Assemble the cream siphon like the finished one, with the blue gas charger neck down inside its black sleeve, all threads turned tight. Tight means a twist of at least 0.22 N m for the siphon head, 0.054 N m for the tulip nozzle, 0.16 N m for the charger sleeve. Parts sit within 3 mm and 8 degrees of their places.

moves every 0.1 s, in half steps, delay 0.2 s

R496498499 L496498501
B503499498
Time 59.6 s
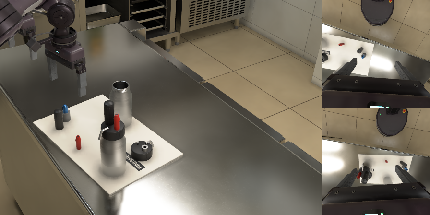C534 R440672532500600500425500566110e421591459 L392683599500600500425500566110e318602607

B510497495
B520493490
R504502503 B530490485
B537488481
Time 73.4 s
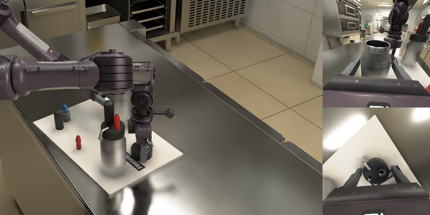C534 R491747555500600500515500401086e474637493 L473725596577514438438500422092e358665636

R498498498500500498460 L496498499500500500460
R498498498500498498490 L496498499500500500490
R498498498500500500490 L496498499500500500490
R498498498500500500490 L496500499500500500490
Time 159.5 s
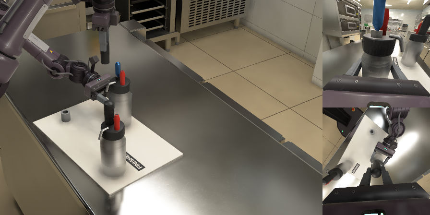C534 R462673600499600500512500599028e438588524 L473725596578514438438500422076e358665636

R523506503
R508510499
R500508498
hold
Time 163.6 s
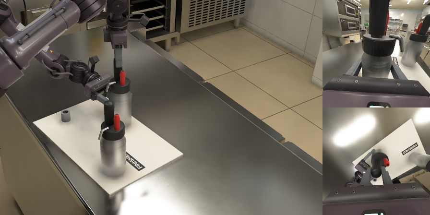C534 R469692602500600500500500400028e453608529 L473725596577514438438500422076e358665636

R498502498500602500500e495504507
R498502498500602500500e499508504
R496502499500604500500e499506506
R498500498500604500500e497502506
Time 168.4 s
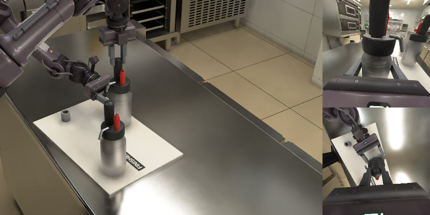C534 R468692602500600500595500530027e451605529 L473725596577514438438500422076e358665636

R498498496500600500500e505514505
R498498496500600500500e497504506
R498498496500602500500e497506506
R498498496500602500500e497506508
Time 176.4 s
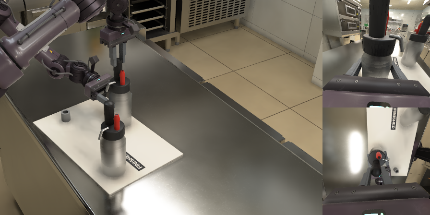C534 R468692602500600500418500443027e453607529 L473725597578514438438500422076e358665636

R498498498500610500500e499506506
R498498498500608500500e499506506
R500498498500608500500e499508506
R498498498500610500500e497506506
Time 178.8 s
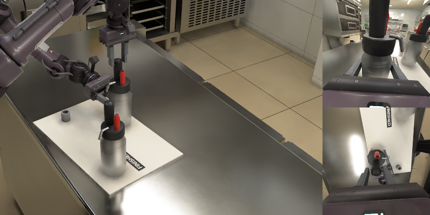C534 R468691602500600500436500423039e449602529 L473725596578514438438500422076e358665636

R499500496500392500500e503510506
R499500496500390500500e499506506
R499500496500390500500e497504506
R498498496500392500500e497504506
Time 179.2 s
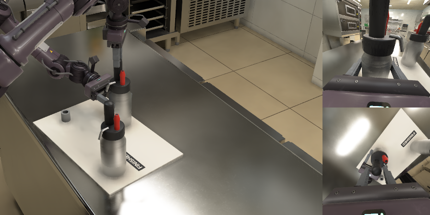C534 R468691602500600500513500401039e450603529 L473725596578514438438500422076e358665636

R498498496500392500500e497504506
R500498498500392500500e495502509
R500500498500392500500e499506508
R498500498500390500500e501508506
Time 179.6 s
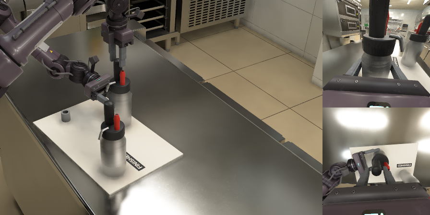C534 R468691602500600500587500450039e449603529 L473725596578514438438500422076e358665636

R498500496500390500500e499506506
R499498496500400500500e497504506
R499498496500438502500
hold
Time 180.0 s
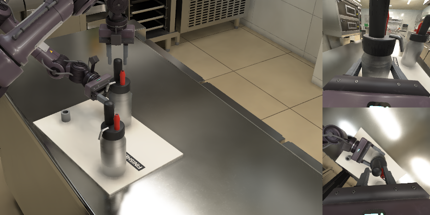C534 R468691602500600500598500518039e450603529 L473725596578514438438500422076e358665636

R500498498500496500500
R498498498500500500478
hold
hold
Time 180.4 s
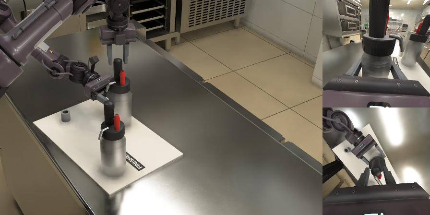C534 R468691602500600500596500528039e449603529 L473725596578514438438500422076e358665636

hold
hold
hold
hold
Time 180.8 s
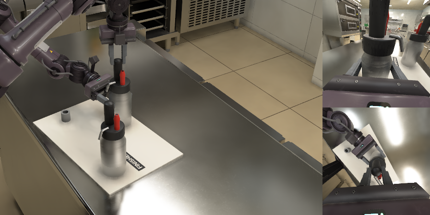C534 R468691602500600500596500528028e449603529 L473725596578514438438500422076e358665636

hold
R499500496500544500500
R499500496500590500500
R499500496500606500500
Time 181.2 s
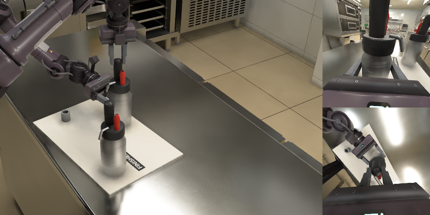C534 R468691602500600500599500515028e450603529 L473725596578514438438500422076e358665636

R498500496500606498500e509522507
R498500496500606498500e503514508
R498500496500606500500e499506508
R498500496500606500500e495502509
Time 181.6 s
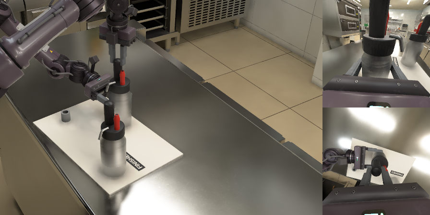C534 R468691602500600500579500439028e453607529 L473725596578514438438500422076e358665636

R498500496500606500500
R498500496500606500500e497508510
R498500496500606500500e492498513
R498500498500606500500e493502511
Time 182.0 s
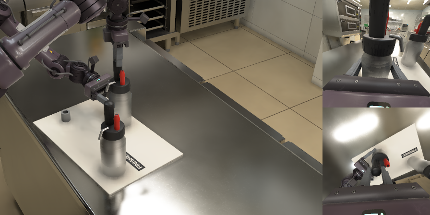C534 R468691602500600500511500401028e453608528 L473725596578514438438500422076e358665636

R498500498500606500500e495504511
R498500498500606500500e497506510
R498500498500606500500e497508510
R498500498500606500500e497506508
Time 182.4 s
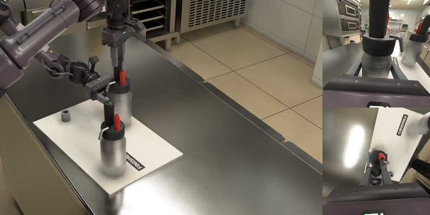C534 R468691602500600500429500430028e453607528 L473725597578514438438500422076e358665636

R498500498500606500500e497506508
R498500498500606500500e497506508
R498500498500606500500e497506508
R498500498500606502500e497504506
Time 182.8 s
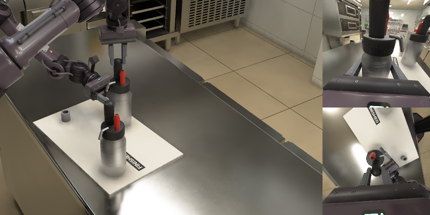C534 R468691602500600500400500493028e453608529 L473725597578514438438500422076e358665636

R498500498500608502500e499506506
R498500498500608500500e499508506
R498500498502600500511
R498500496502564500500
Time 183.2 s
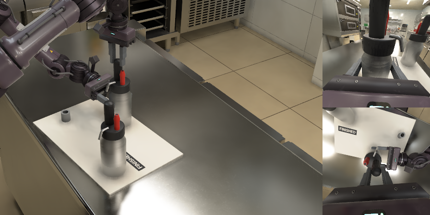C534 R468691602500600500425500566028e453608529 L473725596577514438437500422076e359665636

R499500496500524500500
hold
hold
hold
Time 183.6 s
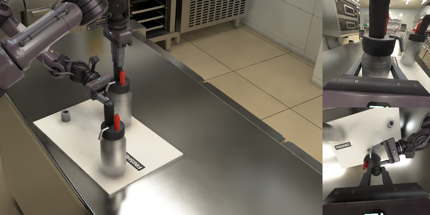C534 R468692602500600500446500584039e454609529 L473725596577514438437500422076e359665636

R499498496500496500500
R499498496500460500500e489490507
R498498496500422500500
R498496498500406500500
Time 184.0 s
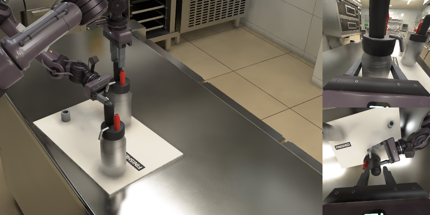C534 R468692602500600500436500577039e453608529 L473725596577514438438500422076e358665636

R500498498500402500500e481482508
R500498498500402500500
R499498496500410500500e491496507
R498498496500444500500
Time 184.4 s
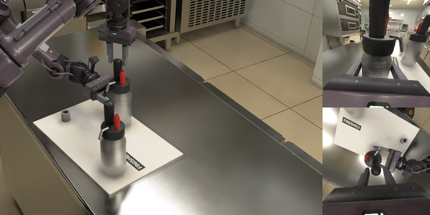C534 R468691602500600500400500506039e450603529 L473725596578514438438500422076e358665636

R499500496500480500500
hold
R498500496500502500478
hold
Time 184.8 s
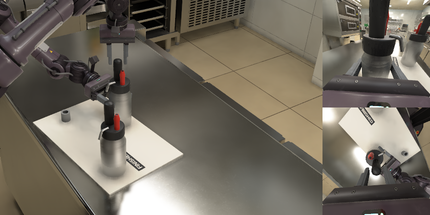C534 R468691602500600500401500489039e450603529 L473725596578514438438500422076e358665636

hold
R499498496
hold
hold
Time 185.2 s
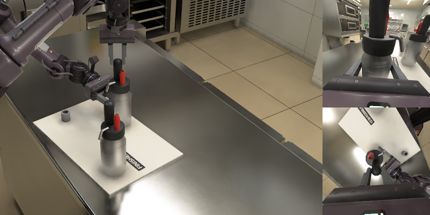C534 R468691602500600500401500490027e450603529 L473725596577514438438500422076e358665636

R499498496500502500500
R499498496500518500500
R498498496500534500500
R498498498500530500500
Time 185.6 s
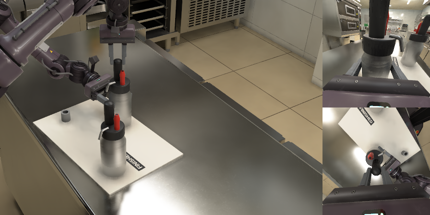C534 R468691602500600500400500494028e450603529 L473725596577514437437500422076e359665636

hold
hold
R498498496502504500511
hold
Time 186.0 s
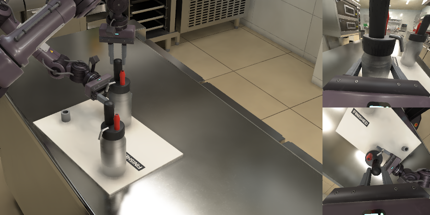C534 R468691602500600499400500506028e451604529 L473725596577514437437500422076e359665636

hold
hold
hold
hold
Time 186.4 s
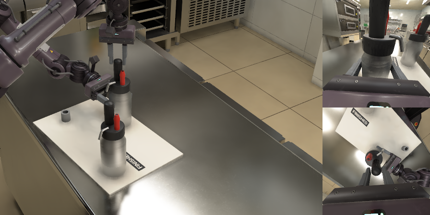C534 R468691602500600500400500507039e451604528 L473725596577514438438500422076e358665636

hold
hold
R498482498 L498498498500500500516
R498466496 L498496498
R497460488
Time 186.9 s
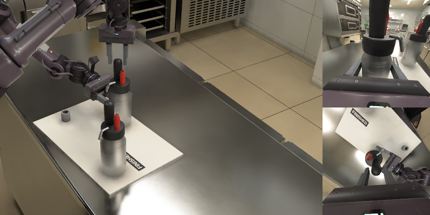C534 R468691602500600500400500508039e451604528 L473725596578514438438500422076e358665636

R493462473
R487466449
R484472425
R481474414e519476427
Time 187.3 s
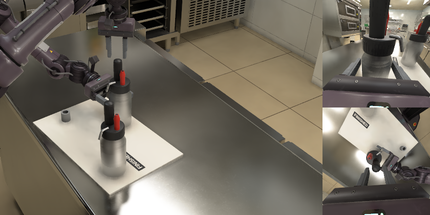C534 R467683598500600500400500507039e452599522 L473725597578514438438500422092e358665636

R481476416e513478428
R484480436 L491496505
R489486457 L480494515e493490507
R491494479 L467494526
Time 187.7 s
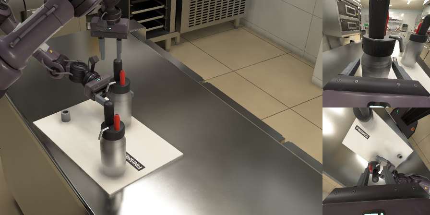C534 R464677581501600501400500508039e455594505 L472725596578514438438500422092e358665637

R495498495 L458490532
L452484534
L452478534e452486522
L452472534e450484520
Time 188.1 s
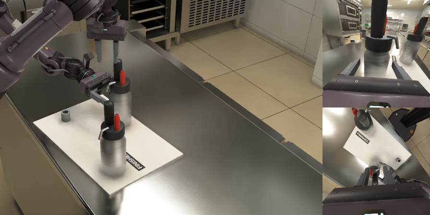C534 R463676577500600501400500508039e456594502 L465723602578514439438500421092e351661641

L454470532
L465476525
L478486515
L489492507
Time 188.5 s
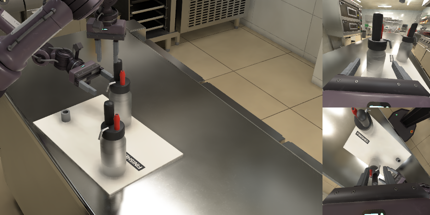C534 R463676577500600500400500508039e456594502 L454717611578514439438500421092e341656645

L496496501
hold
hold
hold
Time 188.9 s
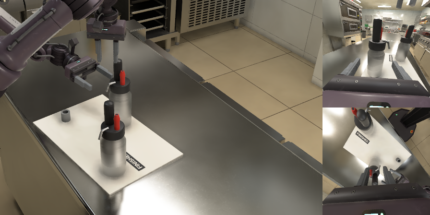C534 R463676577500600500400500508039e456594502 L453716612578514438438500422092e340655646

hold
hold
hold
L499498496
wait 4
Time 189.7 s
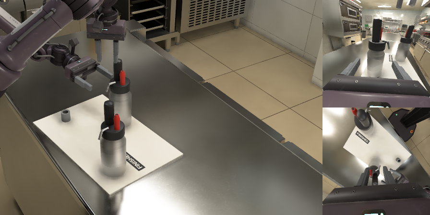C534 R463676578500600500400500508039e456594502 L453716612578514438438500422092e340655646

hold
hold
hold
hold
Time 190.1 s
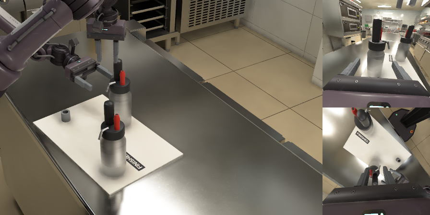C534 R463676578500600500400500508039e456594502 L453716612578514438438500422092e340655646

hold
hold
hold
hold
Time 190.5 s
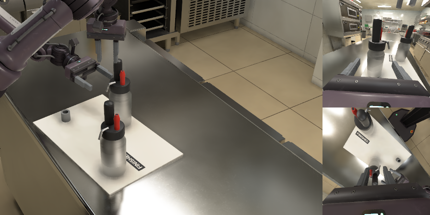C534 R463676578500600500400500508039e456594502 L453716612578514438438500422092e340655646

done
